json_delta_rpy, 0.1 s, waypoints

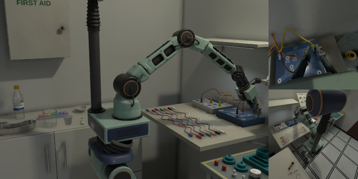R 780 -99 76, 59 0 -81, -1 -100 0, 20. Base. Camera -482 -1178 555, 41 88 -23, 91 -42 0

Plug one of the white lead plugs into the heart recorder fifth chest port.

{"arm": {"position": {"x": -28.3, "y": 1.3, "z": 46.9}, "rotation": {"roll": -0.1, "pitch": 0.3, "yaw": 0.0}}, "base": {"forward": 0.2, "left": 0.0, "turn_left": 0.0}}
